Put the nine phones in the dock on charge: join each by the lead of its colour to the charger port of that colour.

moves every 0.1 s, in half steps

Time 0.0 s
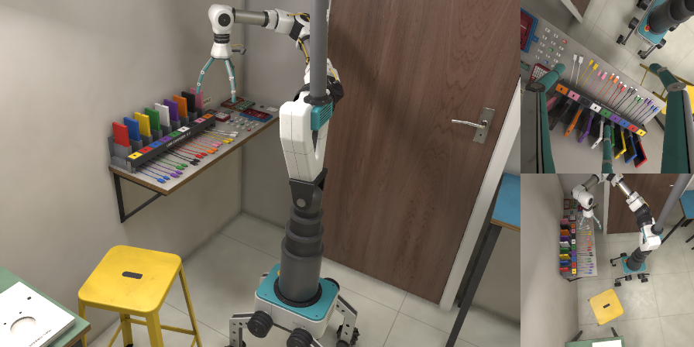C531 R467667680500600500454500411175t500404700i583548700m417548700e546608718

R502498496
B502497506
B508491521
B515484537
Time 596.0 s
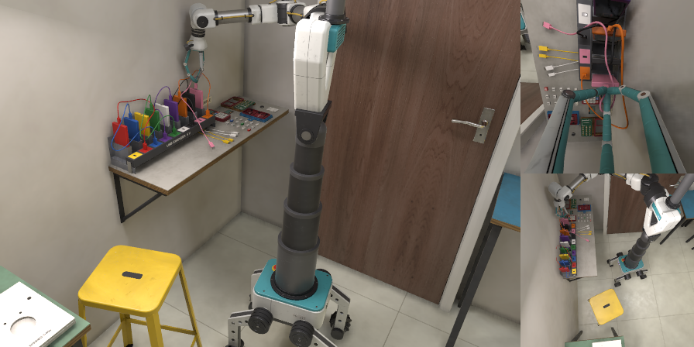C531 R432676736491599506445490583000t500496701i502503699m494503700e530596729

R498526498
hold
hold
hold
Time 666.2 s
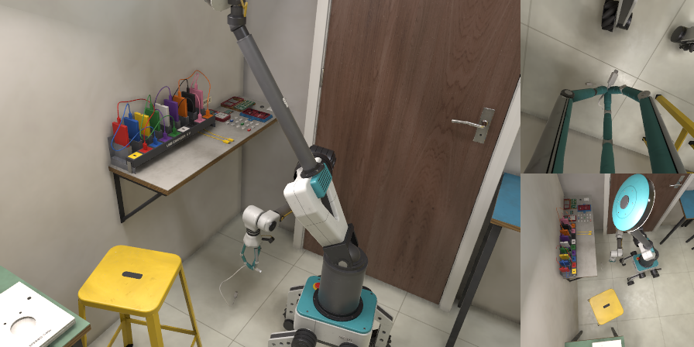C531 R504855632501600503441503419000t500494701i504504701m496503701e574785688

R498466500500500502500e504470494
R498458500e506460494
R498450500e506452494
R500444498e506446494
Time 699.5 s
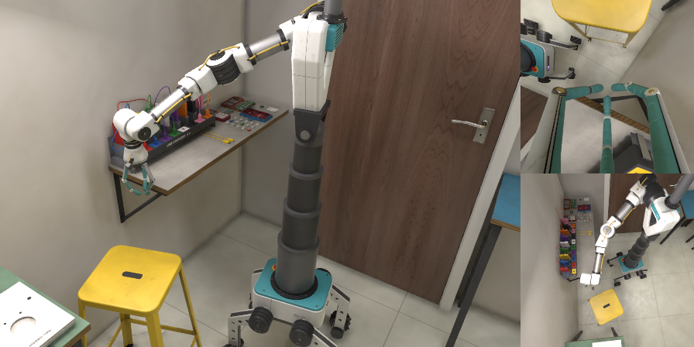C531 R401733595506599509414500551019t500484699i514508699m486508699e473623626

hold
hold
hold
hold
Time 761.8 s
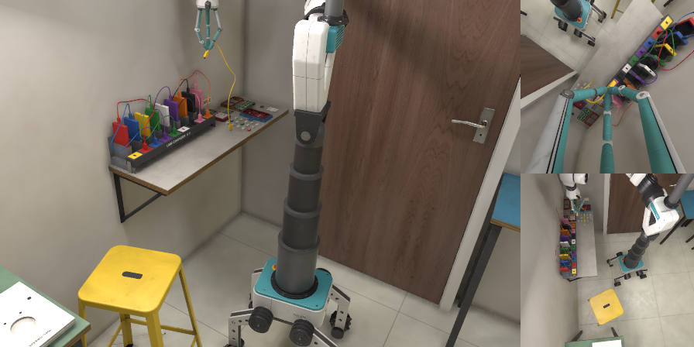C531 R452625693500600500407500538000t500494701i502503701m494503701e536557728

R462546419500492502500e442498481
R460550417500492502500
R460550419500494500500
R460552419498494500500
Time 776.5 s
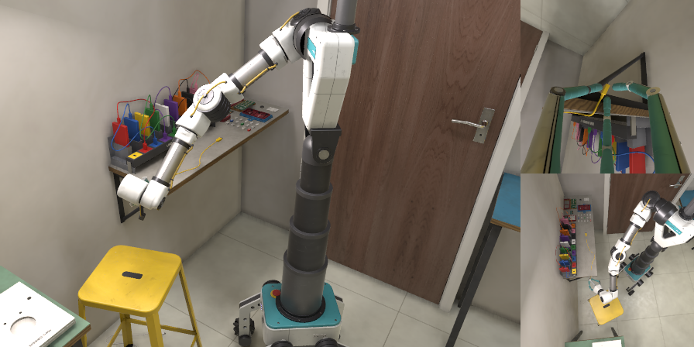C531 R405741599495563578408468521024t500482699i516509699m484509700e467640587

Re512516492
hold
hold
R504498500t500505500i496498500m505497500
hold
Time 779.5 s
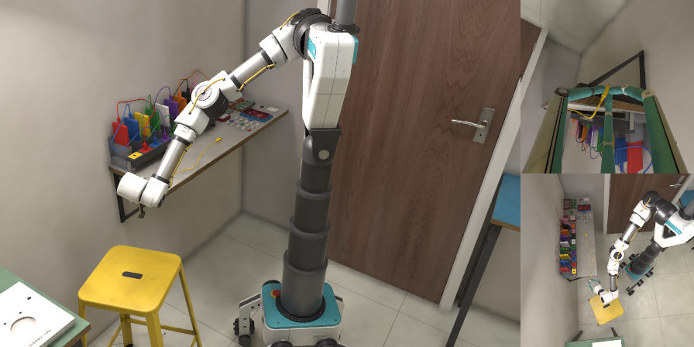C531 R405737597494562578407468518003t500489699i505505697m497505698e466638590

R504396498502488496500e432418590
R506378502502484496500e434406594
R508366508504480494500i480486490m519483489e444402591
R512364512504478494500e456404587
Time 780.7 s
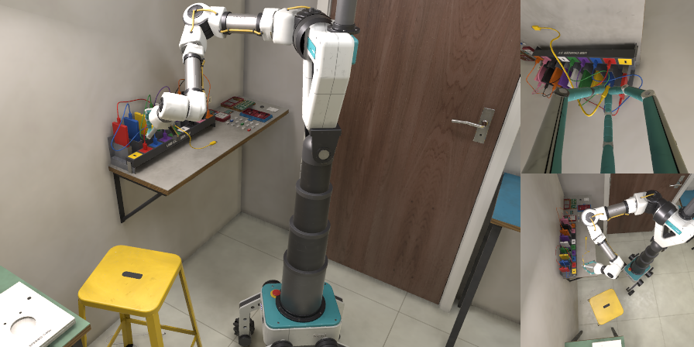C531 R409677618456560567412484456003t500489699i505505697m497505698e452590645

R506408598508446484500
R492420604508450486500e596448662
R473436609508454486500e616490665
R457452611508458488500e628526657
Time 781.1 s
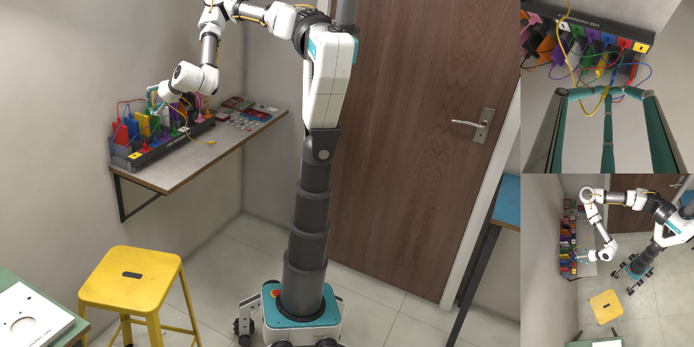C531 R406664635443562554427494431003t500489699i505505697m496505698e467580671

R441466613508462490500
R433478612506466494500e622546607
R432488604506470494500e602538580
R440502595506476496500i481485490e581528558
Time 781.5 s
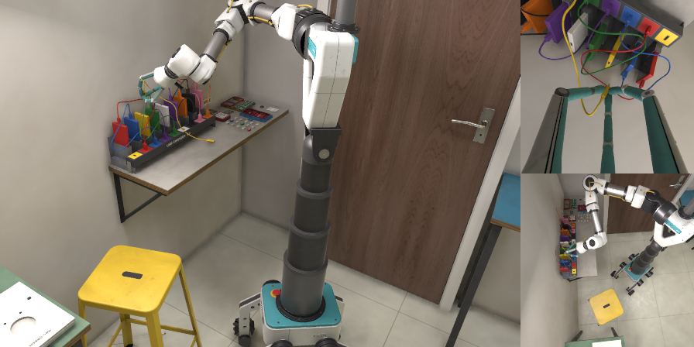C531 R396662651438564545440498420003t500489699i505505697m496505698e487586690

R452520571504482498500e549512533
R469540545502486498500
R483556524
R494564510e504538500
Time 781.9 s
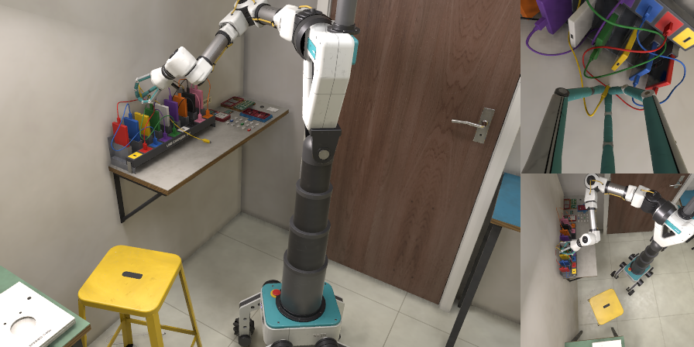C531 R389669661435564541448501415003t500489699i505505697m497505698e493588694

R498564502e494536494
R502558498
R502536498t500521492i481487490m521485489
hold
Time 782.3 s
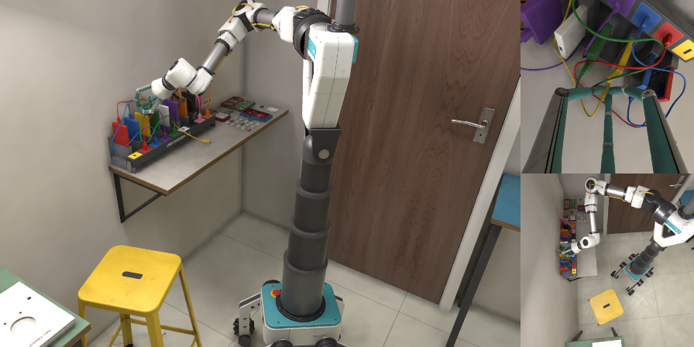C531 R388678662435564541448501415003t500489699i505505697m497505698e491593693

R502502498
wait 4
R502498496
hold
hold
hold
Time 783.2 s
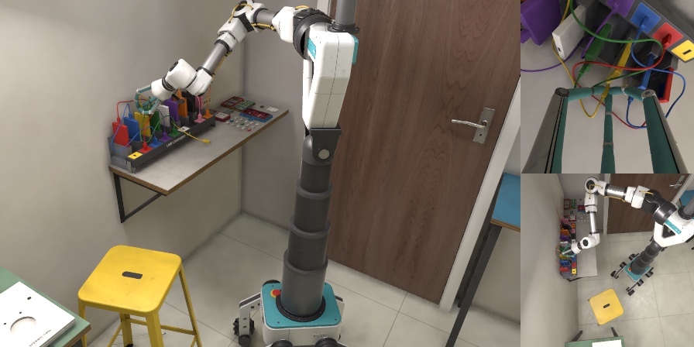C531 R388678661435564541448501415003t500489699i505505697m497505698e491594693

R500502496504510504500
R498508496506518506500
R498512494504518504500
R498510496
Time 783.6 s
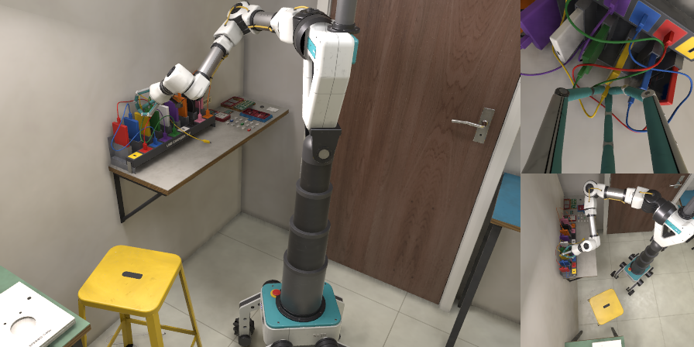C531 R388680661437562547441502419003t500489699i505505697m497505698e487595690

R502506498
hold
hold
hold
hold
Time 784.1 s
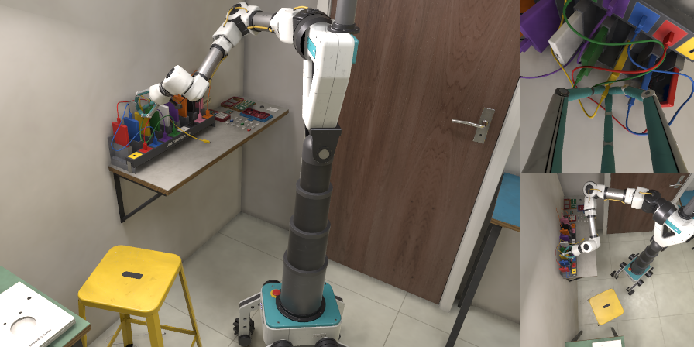C531 R388681661437562548440501420003t500489699i505505697m497505698e486596689

Ri479486489m522484488
R502500500t500522491
R502502500
R502504500
R504504498
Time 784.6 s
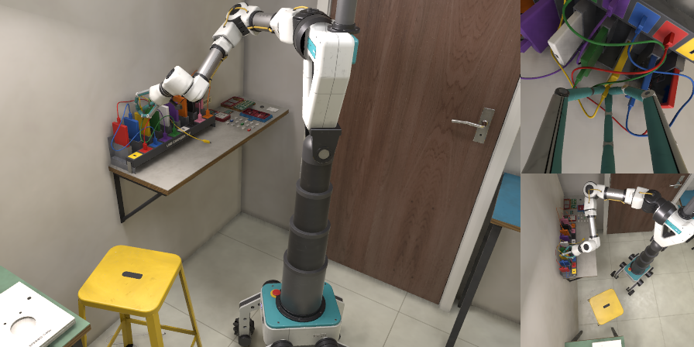C531 R388681662437561548440501420003t500490699i505505697m497505698e486596689

hold
R502506498
R502506498
R502508498
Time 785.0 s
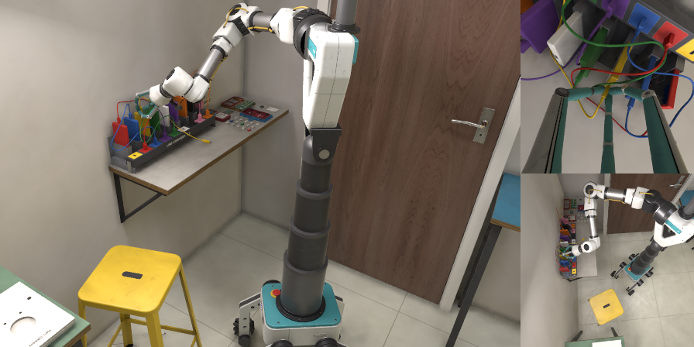C531 R388682662437561548440501420003t500490698i504505697m497505698e486596689

R502510498
hold
hold
hold
R504504500
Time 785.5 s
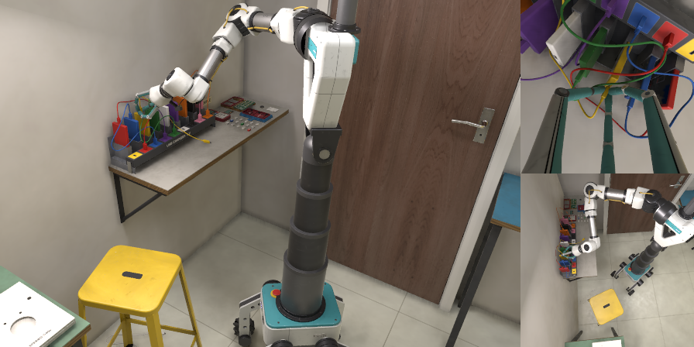C531 R388682661437561548440501420003t500490698i504505697m496505698e485597688

R504502500
R506500500
R506498498
R506500498
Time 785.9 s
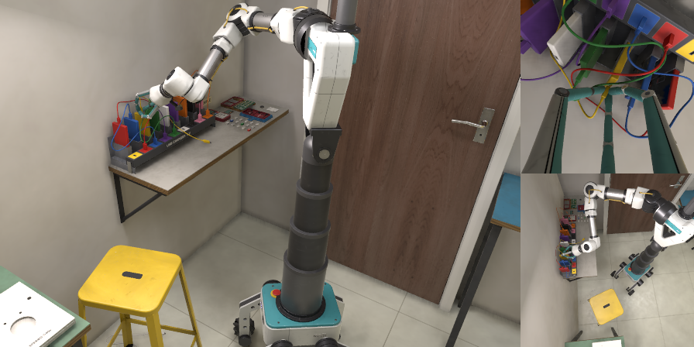C531 R388682662437561548440501420003t500490698i504505697m497505698e486597689

hold
R504504498
hold
R504506498
R504508500
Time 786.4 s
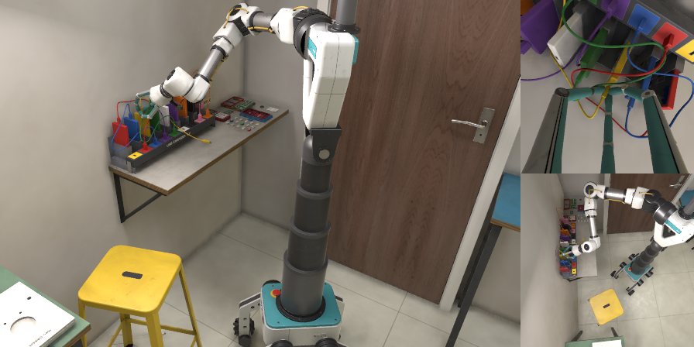C531 R388682662437561548440501420003t500490698i504505697m496505698e486597689

hold
hold
R504510500t500525489i475482486m527481484
R504514500t500534483i464476477m538475475
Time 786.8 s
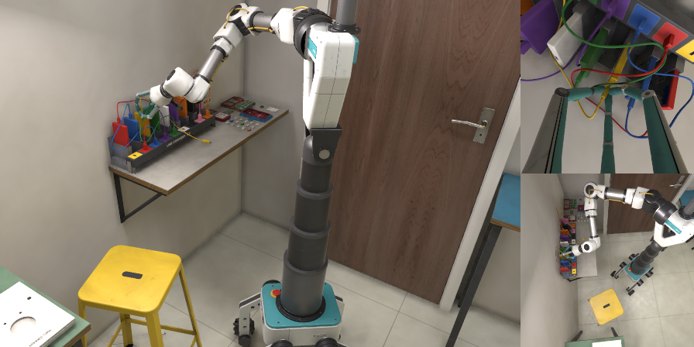C531 R388682662437561548440501420003t500490698i504506697m496505698e486597689

R504516500t500536482i463475475m539474473
R504518500m540474473
R504520498
R504524500
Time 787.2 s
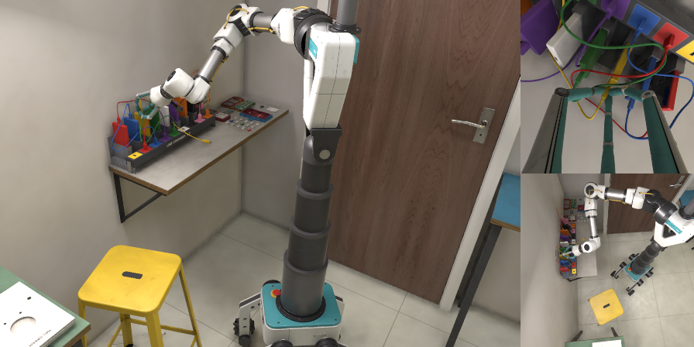C531 R388683662437561548440501420002t500491698i503506696m496505698e486597688

R504524500
R504526500
R504526502
hold
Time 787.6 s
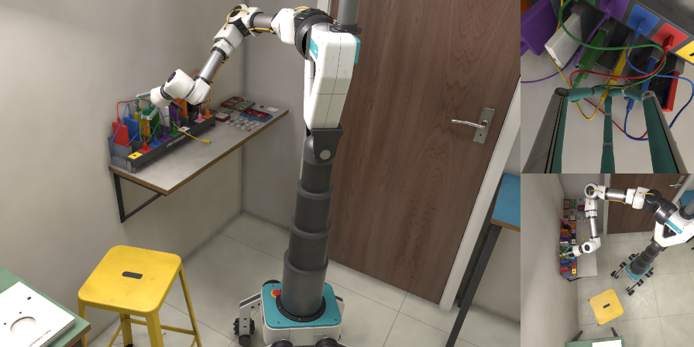C531 R388683661436560548440501420002t500491698i501506696m495505698e485598688

R504524502
Ri466475477
hold
hold
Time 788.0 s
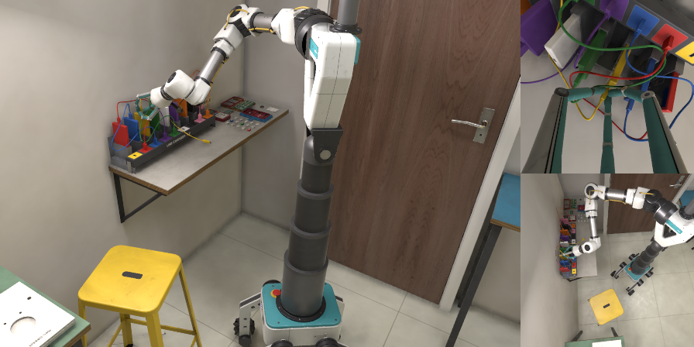C531 R388683661436560548441501420002t500491698i500506695m494505698e486598688

R504524502
R504526502
hold
hold
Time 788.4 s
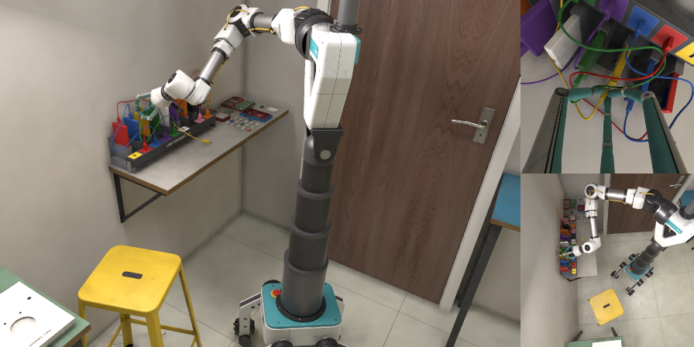C531 R388684661436560548441501420003t500490698i499506695m494504698e486598688

hold
hold
hold
hold
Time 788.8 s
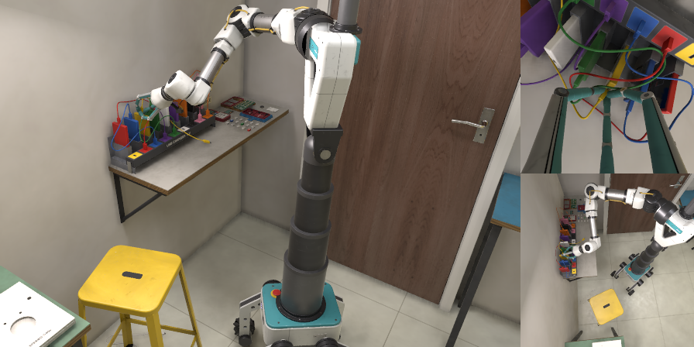C531 R388684661436560548441501419003t500490698i498505694m493503698e486598688

hold
hold
hold
R502524504
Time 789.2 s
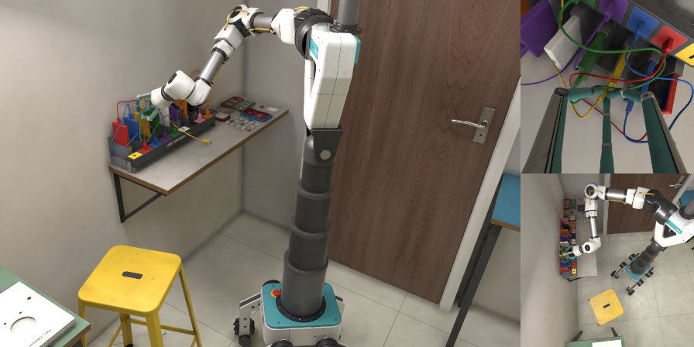C531 R388684661436560548441501419004t500490698i497505694m492503698e486598688

R502526504
hold
hold
Ri473477481
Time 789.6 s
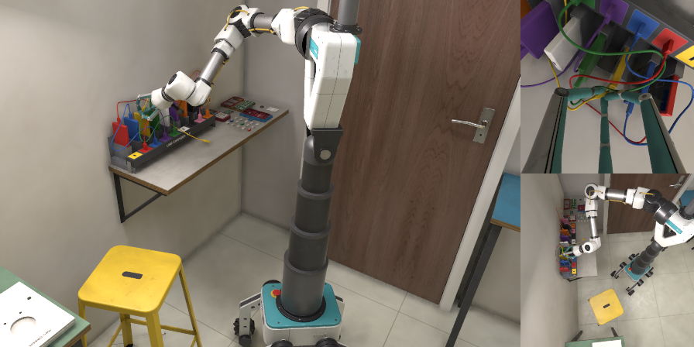C531 R389686662437561548441501420011t500493697i487503690m486495698e486598688

hold
Rt500528487i486482488m552489473
Rt500522491i492487493m530502487
hold
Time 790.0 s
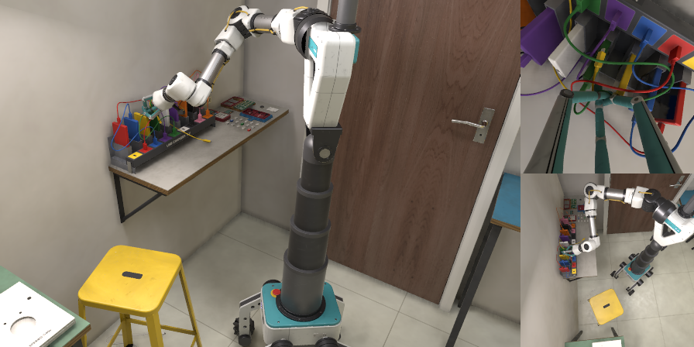C531 R390688665438561549439502420025t500506692i475494684m507476687e486599689

Rt500521491i492487493m529503488
Rt500523489i491487491m531502485
Rt500524489
Rt500525488i491487490m531501484
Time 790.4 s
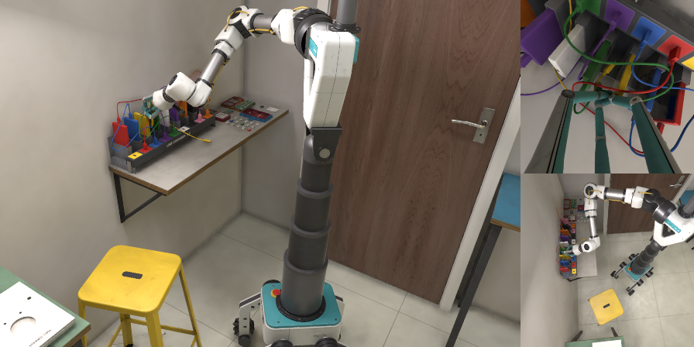C531 R390688665438561549439502421026t500506693i474493685m508476688e486599688

Ri491487490
Rt500525488i490487490m531501484
hold
Rm531502484
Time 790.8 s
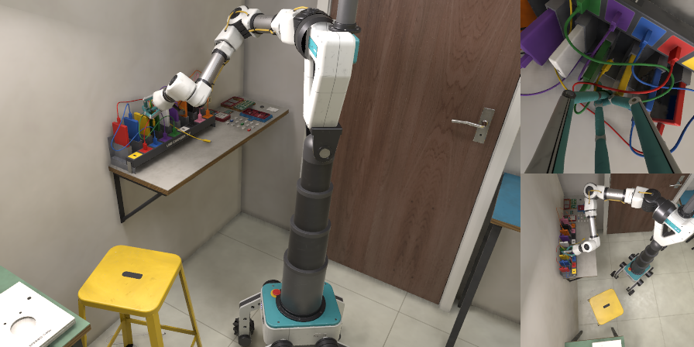C531 R390688665438561549439502421028t500507693i473492685m508475688e486599688

Rt500525487i490487490m532502484
hold
R491498476t500521491i496490495m526505489
R493492478t500514496i504495501m518509496
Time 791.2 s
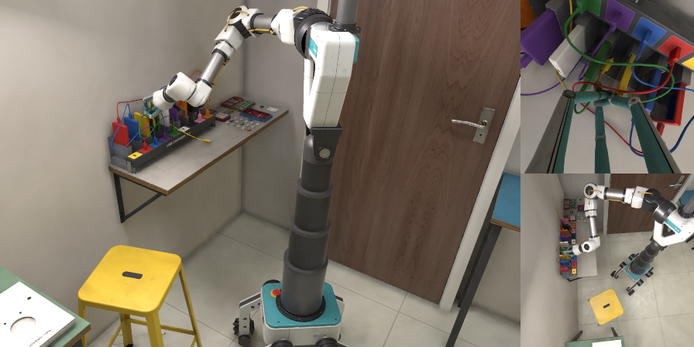C531 R390688665438561549439502421028t500507693i473492685m509475688e486599688

R494484480t500511496i506498502m512504497
R494476482t500503499i514503506m503509501
R494468482t500494503i523508511m492515506
R498458480t500484504i532513512m481522508e508482508
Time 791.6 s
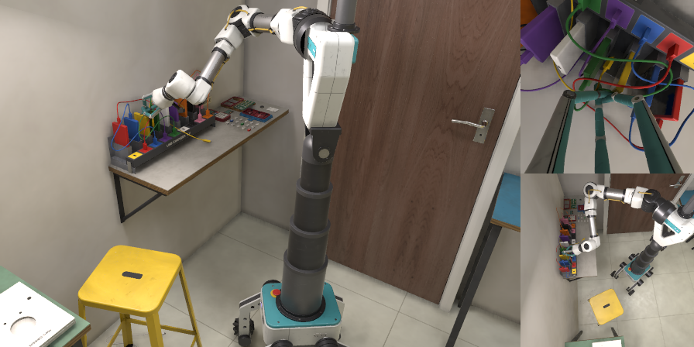C531 R389684664437562548440502420014t500503697i483497691m501480693e487598689

R509448476t500489504i523508510m487518508
R525448479t500487503i524508508m489515505
R531450479t500490501i518504504m493511502
R524466485m496508500
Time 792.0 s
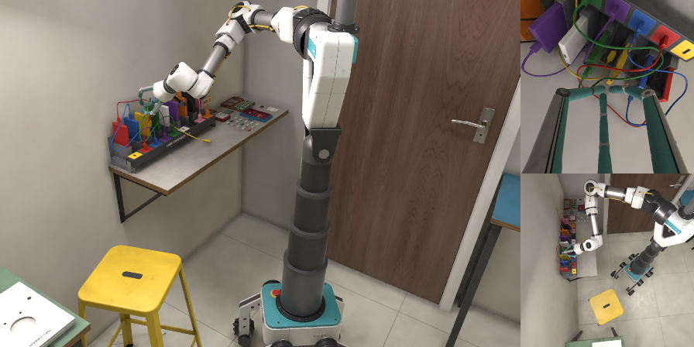C531 R392676660437562547441501420013t500487700i510507700m486499700e488595691

R512482492m500510500
Rm503507500
R502496498
hold
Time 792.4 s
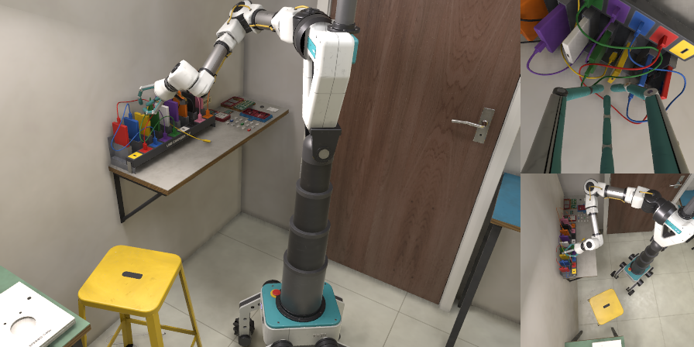C531 R393675659437562548440501420016t500486699i512507700m487507700e489594691

hold
hold
hold
hold
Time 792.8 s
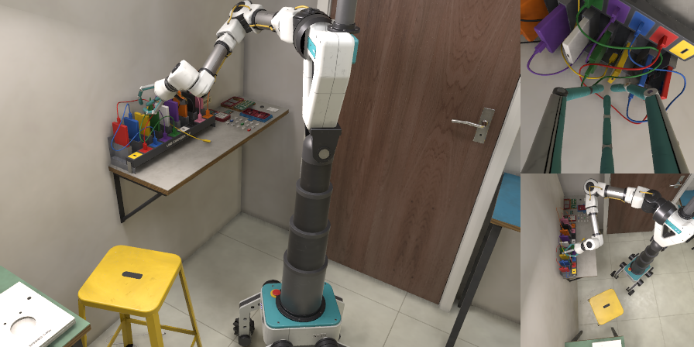C531 R393675659437562548440501420016t500486699i512507700m487507700e489594691

R518490490502498496500t500497500i503501500m498502500
R538482483504496492500
R563470473504494484500
R583466470507492478500
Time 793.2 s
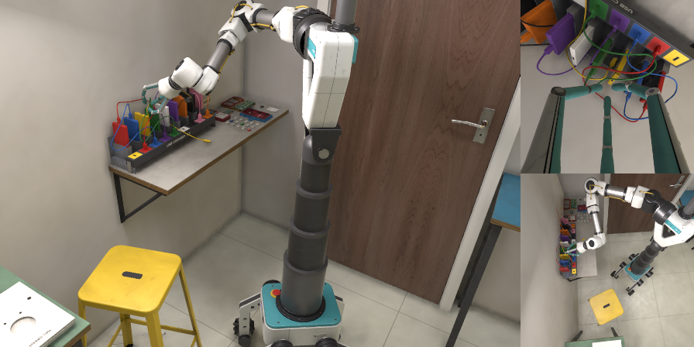C531 R400673657440564547443506418022t500483699i515508700m486509700e490594692

R601476476509490466500m499500500e530480521
R610496489511486458500e533476523
R608520511513484448500
R603544528513482444500
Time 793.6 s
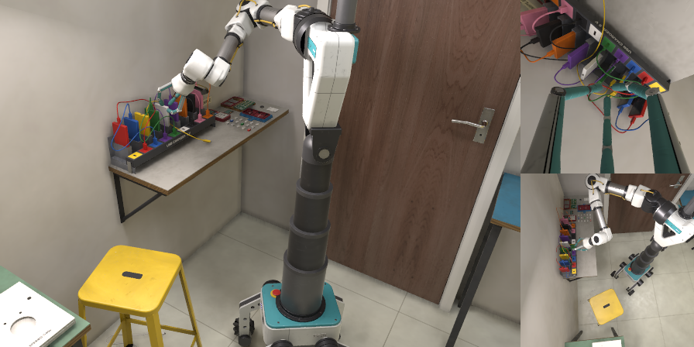C531 R418674656453575547454524415022t500483699i515508700m485509700e495590695

R595558540515480442500
R591566546515480440500
R587568546515480440500e528512515
R585568548513482440500
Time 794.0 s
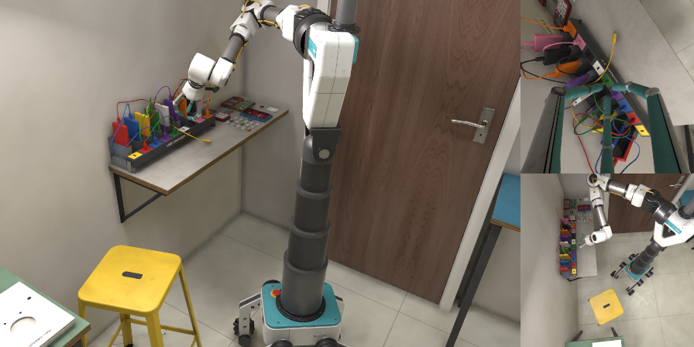C531 R435686664474583549476544413022t500483699i515508700m485509700e500591698

R581574550513482442500
R573580550513482446500
R555590551513484454500
R537600553511486460500e482532488
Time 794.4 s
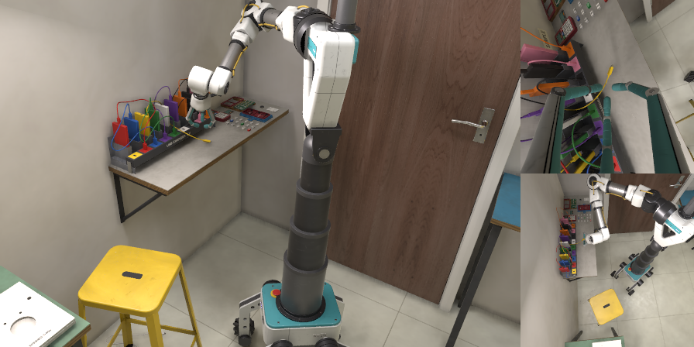C531 R447700673495584554500554416022t500483699i515508700m485509700e500594697

R515600552507490470500e478538483
R501596548505494478500
R493578538502496486500
R493558528502496492500
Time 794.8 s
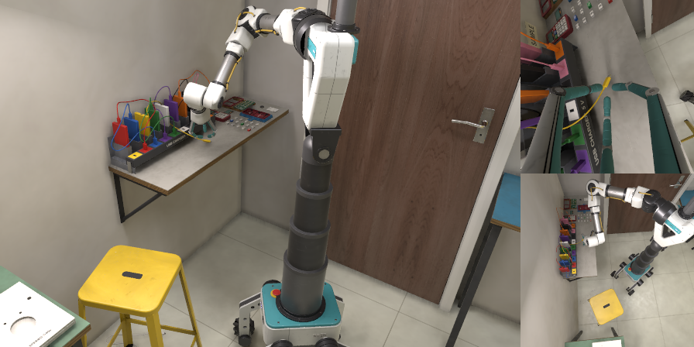C531 R448716681504583556510555417022t500483699i515508700m485509700e495600694

R496534516
hold
R500502502500500500500
R502498498
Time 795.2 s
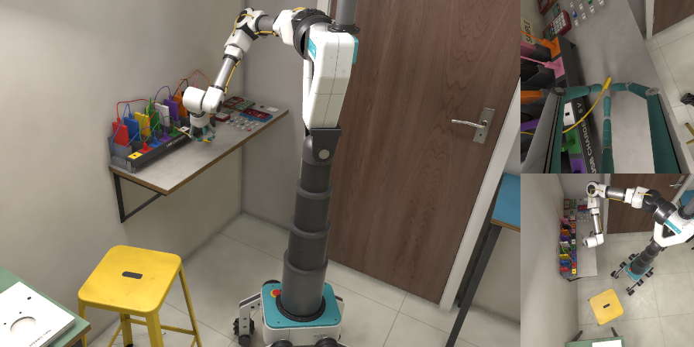C531 R448719683505582556512556418022t500483699i515508700m485509700e494601693

hold
hold
R504510508502500500500t500499500i501501500
R504522516
R503530522502502500500
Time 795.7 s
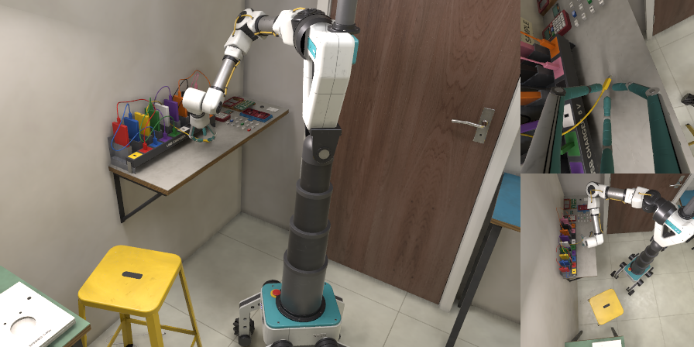C531 R448721684505582557512556418023t500482699i516509700m485509700e493602693

R503528522502502500500
R504524520e504518498
R504522516e508518500
R504514510e510514502
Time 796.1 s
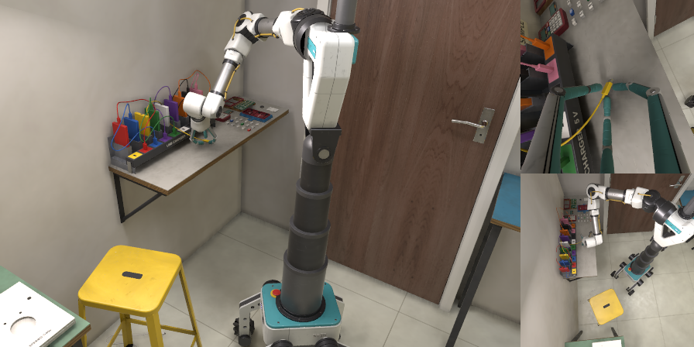C531 R448726688506582558511557418024t500482700i516509700m485509700e494605692

hold
Rm499502500
Rt500503500i497498500m502500500
Rt500505500i495497500m504499501
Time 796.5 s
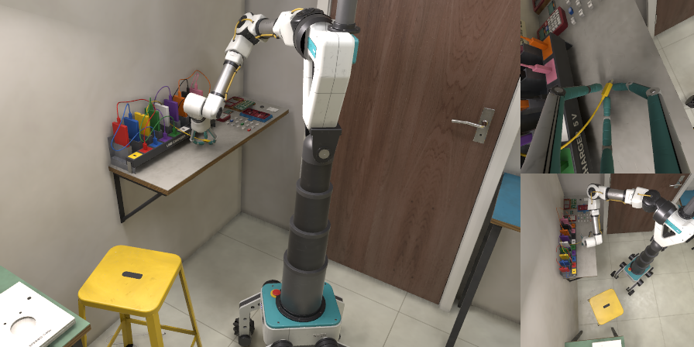C531 R448727688505582557511557418022t500482699i516509700m486508699e494606693

Rt500505500m503499501
Rt500505500i495497500m504498500
Rt500505500i495497500m505498500
Rt500500499i495497500m501500500
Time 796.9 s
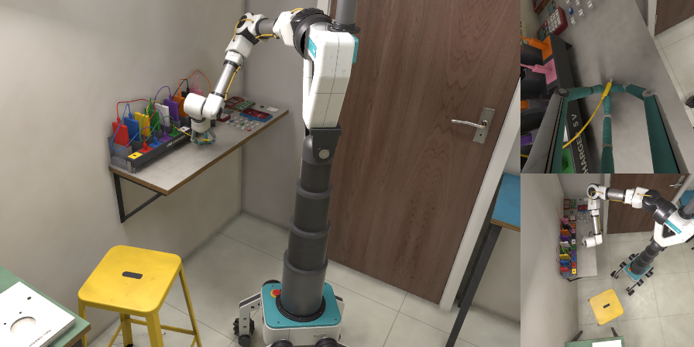C531 R448727689505582558511557418012t500487700i510506700m490506700e494606693

Rt500502499i498499499m501499499
Rt500510497i491494496m509494496
Rt500518494i484489492m518489492
Rt500521492i477485488m523486489
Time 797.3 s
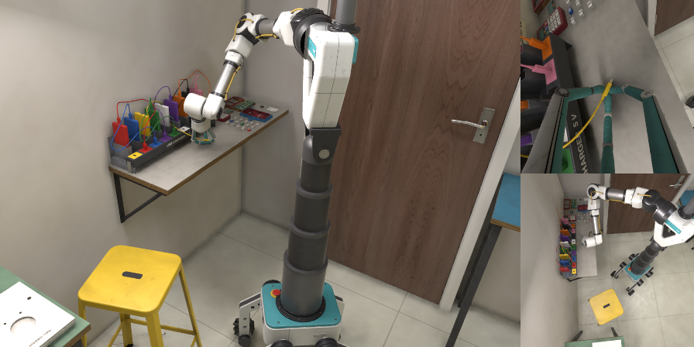C531 R448727689505582558511557418005t500489699i505506699m495506698e494606693

Ri481485489m518486490
Rt500520492i481485490m517485491
hold
hold
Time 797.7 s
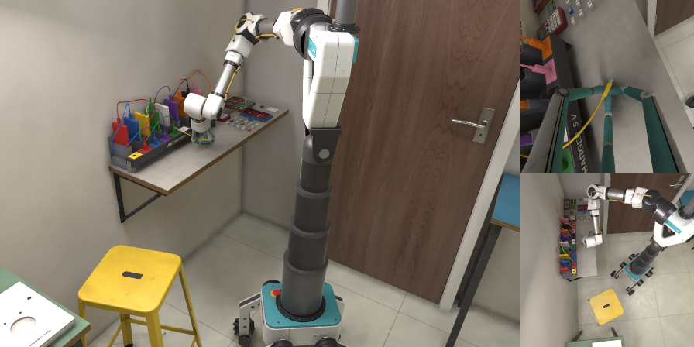C531 R448727689505582557511557418003t500489699i504505698m496505698e494606693

R500478496496502504500
R496456494494504508500
R494432494490508514500i482484490m516484491
R494420494488510518500
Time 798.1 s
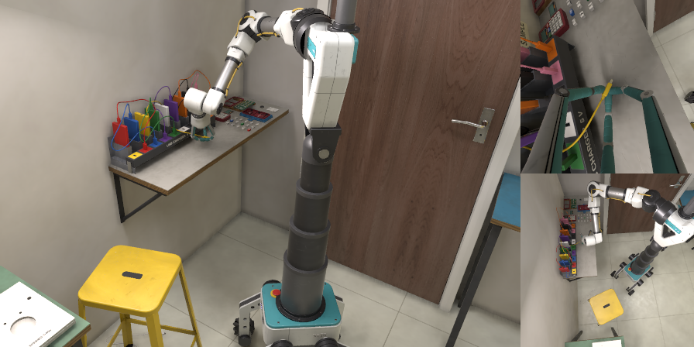C531 R447722688503584555507555416003t500489699i504505698m496505698e498603695

R490414494486510518500
R490414494486510518500
R484410494484512516500i483483490m516484491
R482406494484512516500
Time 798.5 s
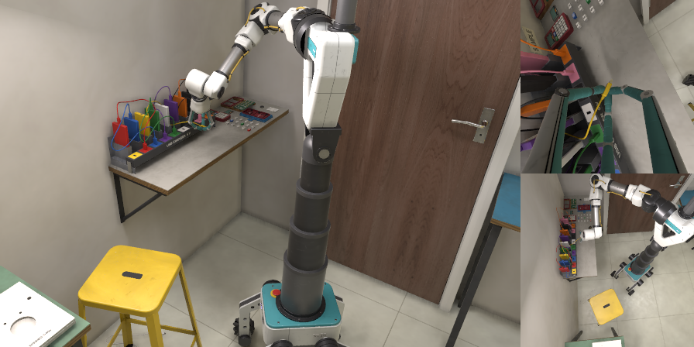C531 R445710687498588548498548412003t500489699i504505698m496505698e508596701

R474396491484516516500
R470386491484518518500
R464378491482520518500i484483491m515483491
R462374493482520518500
